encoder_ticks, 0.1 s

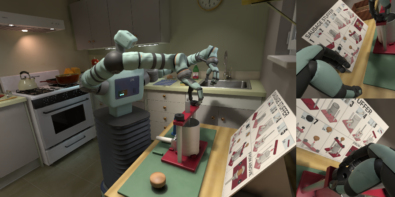R joints 120 28 -89 75 107 -93 112, 583 45 220, -1 -1 -100, 99 -15 0, 28, tips 17 18 105, 19 58 106, 3 60 105. L joints 80 92 -54 98 140 -75 28, 509 302 261, -15 -31 -94, -91 42 0, 39, tips 13 -13 104, 18 -65 106, 4 -65 105. Torso joints 226. Base. Camera 976 -551 448, -74 61 -28, 65 76 -6
3409,2364,1033,2901,3262,986,3319,28,17,18,105,19,58,106,3,60,105,2958,3098,1437,3160,3646,1195,2368,39,13,-13,104,18,-65,106,4,-65,105,226,0,0,2048

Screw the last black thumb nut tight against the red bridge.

3409,2363,1033,2901,3263,985,3319,30,17,17,105,19,59,105,3,63,105,2957,3098,1437,3159,3648,1194,2366,40,13,-13,104,18,-66,106,4,-66,105,226,0,0,2048
